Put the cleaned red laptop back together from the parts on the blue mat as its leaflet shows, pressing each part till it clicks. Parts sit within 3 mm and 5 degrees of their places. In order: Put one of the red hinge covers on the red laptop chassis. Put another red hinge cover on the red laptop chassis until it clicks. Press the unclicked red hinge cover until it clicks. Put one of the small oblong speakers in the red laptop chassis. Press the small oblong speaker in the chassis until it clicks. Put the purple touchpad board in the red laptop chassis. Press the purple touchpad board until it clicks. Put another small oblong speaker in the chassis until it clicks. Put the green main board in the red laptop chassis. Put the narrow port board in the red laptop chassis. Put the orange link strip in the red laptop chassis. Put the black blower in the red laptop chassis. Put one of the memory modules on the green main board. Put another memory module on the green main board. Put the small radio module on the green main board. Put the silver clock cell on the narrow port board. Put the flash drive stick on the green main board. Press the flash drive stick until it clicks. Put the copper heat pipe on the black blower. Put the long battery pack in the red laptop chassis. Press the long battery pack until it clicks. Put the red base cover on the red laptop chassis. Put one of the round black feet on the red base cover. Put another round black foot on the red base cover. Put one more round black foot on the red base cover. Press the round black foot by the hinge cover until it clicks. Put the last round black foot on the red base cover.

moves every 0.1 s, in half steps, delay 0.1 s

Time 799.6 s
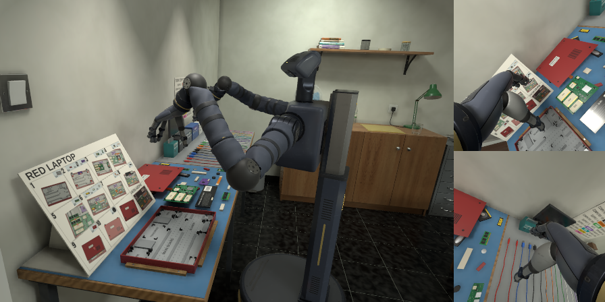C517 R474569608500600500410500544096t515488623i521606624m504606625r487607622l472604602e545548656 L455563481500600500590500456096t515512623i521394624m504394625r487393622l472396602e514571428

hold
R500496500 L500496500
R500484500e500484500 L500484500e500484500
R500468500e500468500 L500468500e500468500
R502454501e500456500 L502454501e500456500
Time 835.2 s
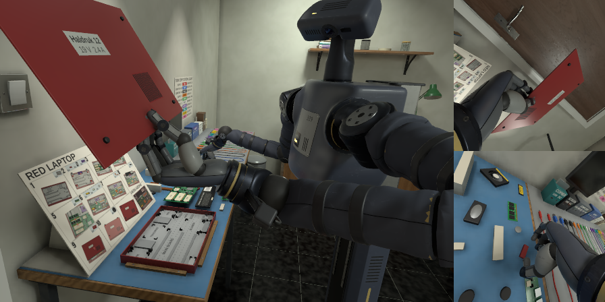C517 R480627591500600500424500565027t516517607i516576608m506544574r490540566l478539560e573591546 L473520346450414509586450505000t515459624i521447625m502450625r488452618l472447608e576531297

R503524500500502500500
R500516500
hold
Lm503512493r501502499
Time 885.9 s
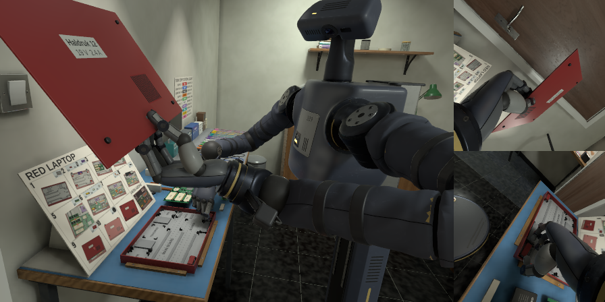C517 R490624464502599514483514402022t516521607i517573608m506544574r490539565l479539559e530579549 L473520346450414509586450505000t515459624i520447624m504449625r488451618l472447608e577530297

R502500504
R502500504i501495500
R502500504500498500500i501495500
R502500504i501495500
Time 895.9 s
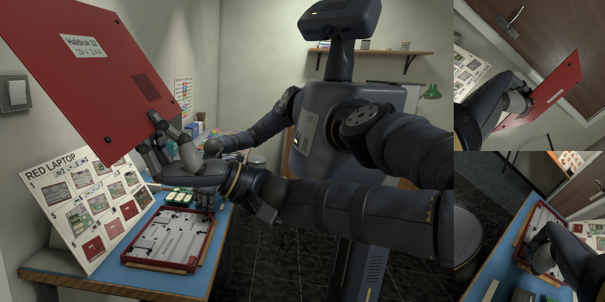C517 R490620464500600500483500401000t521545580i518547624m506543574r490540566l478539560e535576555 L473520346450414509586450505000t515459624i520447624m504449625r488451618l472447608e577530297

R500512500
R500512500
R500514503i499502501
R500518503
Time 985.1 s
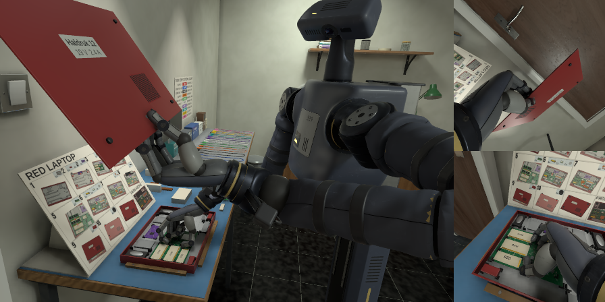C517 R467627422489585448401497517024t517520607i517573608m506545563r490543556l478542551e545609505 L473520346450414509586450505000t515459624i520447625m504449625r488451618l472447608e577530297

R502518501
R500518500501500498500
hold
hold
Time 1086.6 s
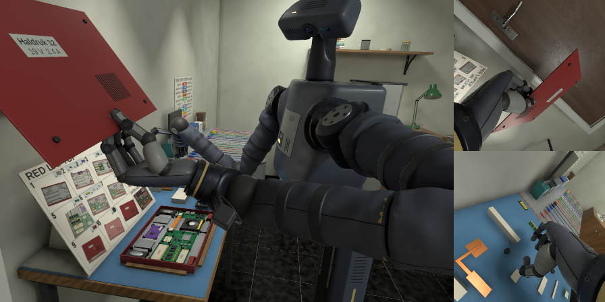C517 R448610556500600499488501599024t517520606i516575608m507544574r490540566l479539560e518602513 L460520345450414509586450505000t515459624i521447625m504449625r489452618l472447608e564530296

R512522600503526500500
R510526598502526501500
R508532594500524500500e491480538
R509538587500522500500
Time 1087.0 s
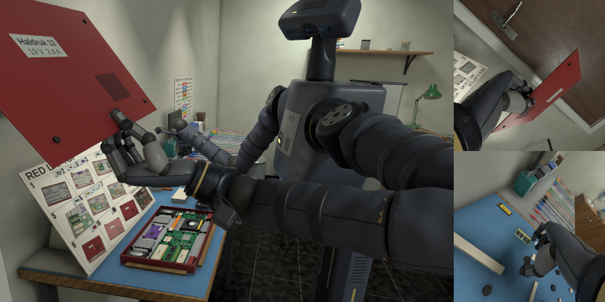C517 R449616578500600499508501600024t517520606i516575608m507544574r490540566l479539560e515598521 L460520345450414509586450505000t515459624i521447625m504449625r489452618l472447608e564531296

R508542569502518501500
R505544546502512501500
R503540525
R501530508503502500500
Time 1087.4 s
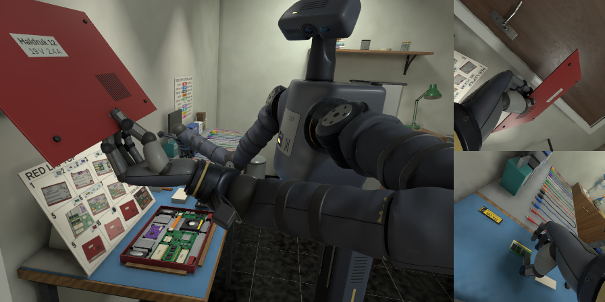C517 R450625589500600499517501598024t517520606i516575608m507544574r490540566l479539560e514595524 L460520345450414509586450505000t515459624i521447625m504449625r489452618l472447608e564531296

R500516500
R501506498500500500500
hold
hold
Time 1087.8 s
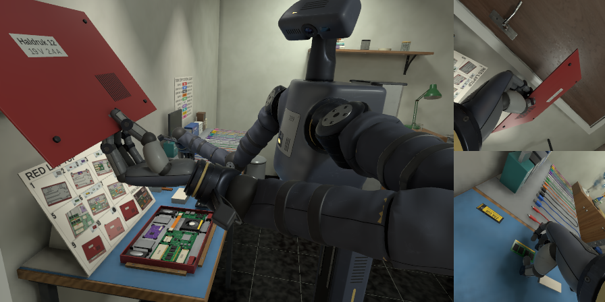C517 R450627589500600500518500598024t517520606i516575608m507544574r490540566l479539560e514596524 L460520345450414509586450505000t515459624i521447625m504449625r489452618l472447608e564531296

hold
R498510496
R498520493
R498522496
R500518500
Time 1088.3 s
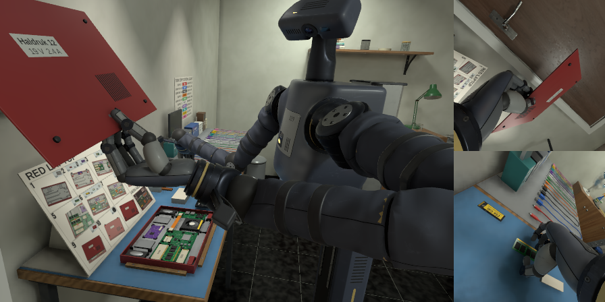C517 R450629589500600500518500598024t517520606i516575608m507544574r490540566l479539560e514596523 L460520345450414509586450505000t515459624i521447625m504449625r489452618l472447608e564531296

R500510500
hold
hold
R500504500
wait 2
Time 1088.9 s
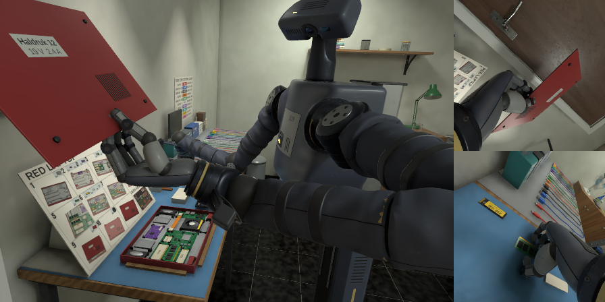C517 R450632589500600500518500598024t517520606i516574607m507544574r490540566l479539560e515597523 L461520345450414509586450505000t515459624i521447625m504449625r489452618l472447608e564531296

Rt500503500i500496501
Rt500504500
Ri500495501
Ri501495500
Rt500503500i500495500
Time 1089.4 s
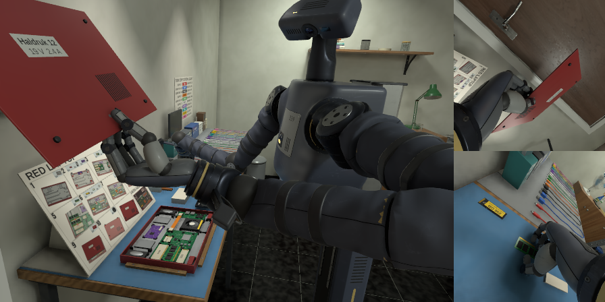C517 R450632589500600500518500598019t517523606i517571608m507544574r490540566l479539560e515597523 L461520345450414509586450505000t515459624i521447625m504449625r489452618l472447608e564531296

Ri500495500
Rt500503500i500496501
Rt501503500i501496501
Rt500500499i500498499l500500499
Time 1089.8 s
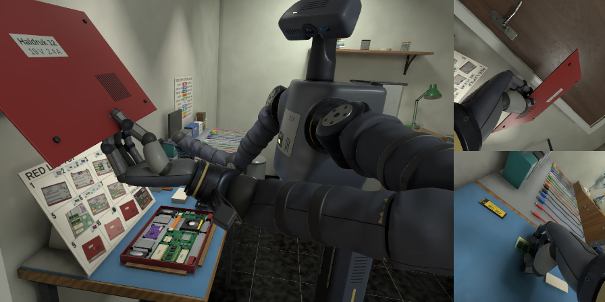C517 R450632589500600500518500598014t517525607i517566608m507544574r490540566l479539560e515597523 L461520345450414509586450505000t515459624i521447625m504449625r489452618l472447608e564531296

Rt500503498i500496498m500500497r500500498l501500497
Ri500496498r500500497
Rt500505499i501495499m500500497l501501497
Rm500500497r500500497l501500497
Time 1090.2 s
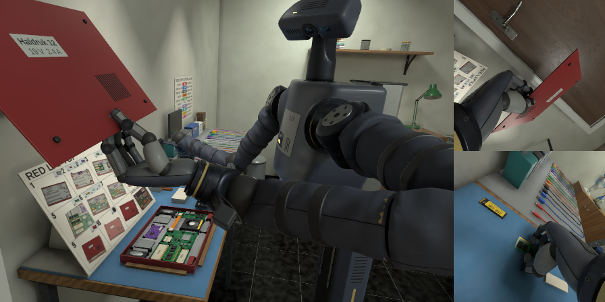C517 R450632588500600500518500598014t517526607i517566607m507544571r491540564l479539557e515597523 L461520345450414509586450505000t515459624i521447625m504449625r489452618l472447608e564531296

Rt500504498i501494498m500500497r500500497l500500498
Rm500500497r500500497l500500498
hold
R500494500m500500497r500500497l500501498
R500482500500502500500
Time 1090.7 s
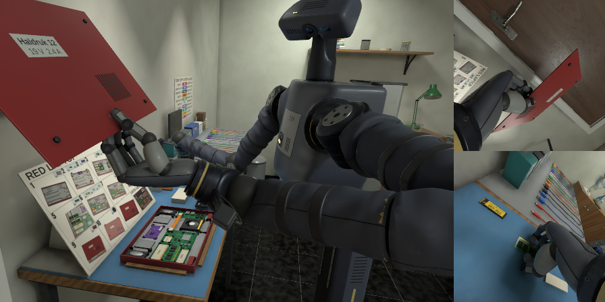C517 R450632588500600500518500598014t517526607i517566608m507544567r491540560l479540554e515597523 L461520345450414509586450505000t515459624i521447625m504449625r489452618l472447608e564531296

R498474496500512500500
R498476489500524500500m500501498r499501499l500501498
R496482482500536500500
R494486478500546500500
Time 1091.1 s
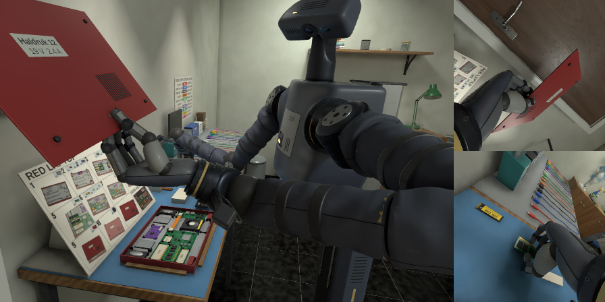C517 R450627587500600500530500595014t517526607i517566608m507544564r490540558l479541552e509594521 L461520345450414509586450505000t515459624i521447625m504449625r489452618l472447608e564531296

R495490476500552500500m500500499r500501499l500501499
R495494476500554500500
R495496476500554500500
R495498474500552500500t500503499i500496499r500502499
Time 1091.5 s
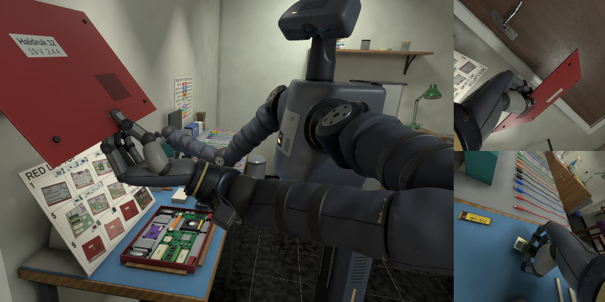C517 R449625581499600500565501576009t517529605i518561606m507545563r490541556l478542551e499588518 L460520345450414509586450505000t515459624i521447625m504449625r489452618l472447608e564531296

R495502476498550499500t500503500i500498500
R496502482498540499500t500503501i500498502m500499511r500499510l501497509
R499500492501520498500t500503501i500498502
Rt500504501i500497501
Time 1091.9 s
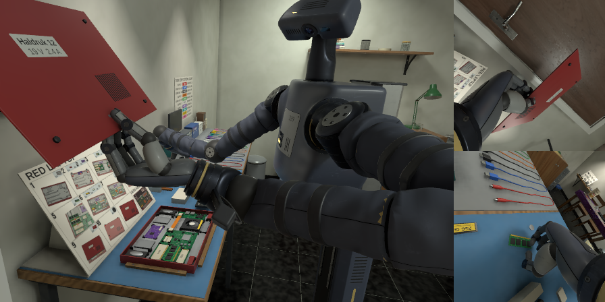C517 R448625577500600500586500551004t517532605i518559607m507543569r490541561l479540555e492582517 L460520345450414509586450505000t515459624i521447625m504449625r489452618l472447608e564531296

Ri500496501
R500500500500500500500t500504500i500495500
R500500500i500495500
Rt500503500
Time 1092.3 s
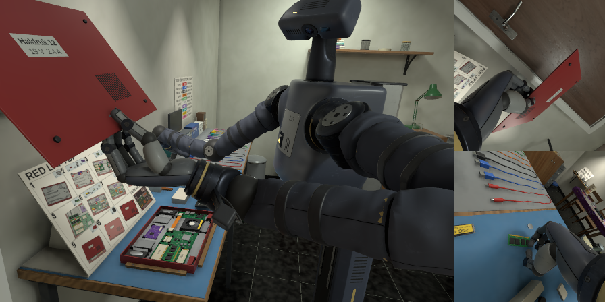C517 R448625577500600501586500550000t517536606i519555608m507544574r490541566l479539559e492582517 L461520345450414509586450505000t515459624i521447625m504449625r489452618l472447608e564531296

R502494501t500494500i499509500
R500476500t500486501i498519500
R500456500t499483501i497520499e490494493
R500444500t499488501e481488483
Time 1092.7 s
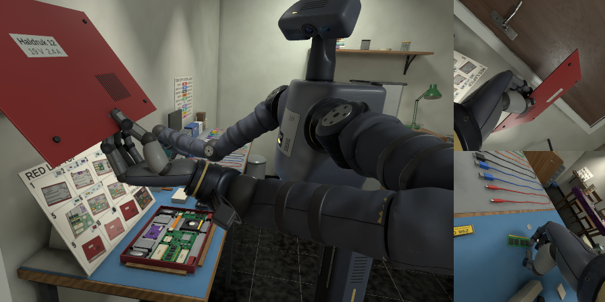C517 R448623577500600501586500550006t517532606i518561608m507544574r490541566l479539560e492581517 L460520345450414509586450505000t515459624i521447625m504449625r489452618l472447608e564531296

R501444498t499494500e477484480
R500458500t500498499i500502500e483484487
R500474500t500499499e489488492
R500488500
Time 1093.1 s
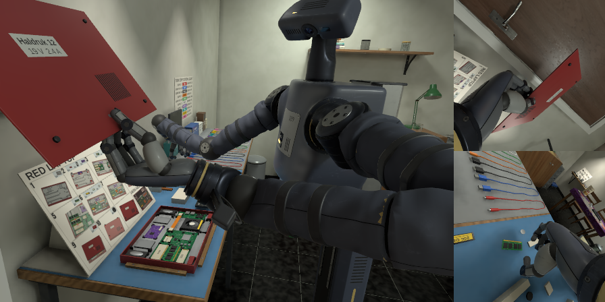C517 R448612577500600501586500550024t516520607i516574607m507544574r490541566l479539560e488578514 L460520345450414509586450505000t515459624i521447625m504449625r489452618l472447608e564531296

hold
hold
hold
hold
B498500500
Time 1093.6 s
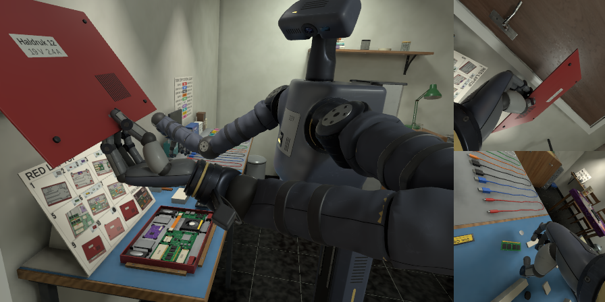C517 R448610577500600501586500550024t516519606i517574607m507544574r490541566l479539560e487578513 L460520345450414509586450505000t515459624i521447625m504449625r489452618l472447608e564530296

B487500500
B473500500
B463500500
B462500500
